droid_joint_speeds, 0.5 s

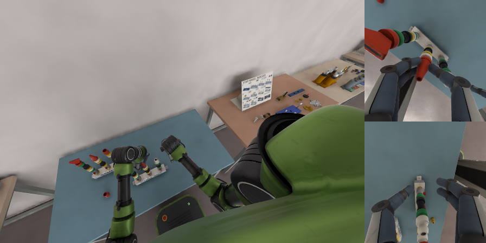R joints -22 -8 118 -8 -78 -165, 416 -98 1003, -13 -2 -99, -98 -12 13, 45, tips 0 -32 145, 12 30 146, -12 31 147. L joints -19 -4 120 18 -89 149, 423 75 1045, -7 11 -99, 58 -81 -13, 13, tips 0 13 142, 12 -16 146, -12 -17 146. Torso joints 789. Base. Camera 97 -33 1788, 55 -26 -79, -43 -90 0

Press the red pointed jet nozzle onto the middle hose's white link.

[0.00, -0.01, 0.00, 0.00, 0.01, 0.00, 0.64, 0.000, 0.000, 0.000, 0.000, 0.000, 0.000, 0.000, 0.000, 0.000, 0.00, 0.00, 0.03, 0.00, -0.03, 0.01, 1.00, 0.000, 0.000, 0.000, 0.000, 0.000, 0.000, 0.000, 0.000, 0.000, 0.002, 0.000, 0.000, 0.000]
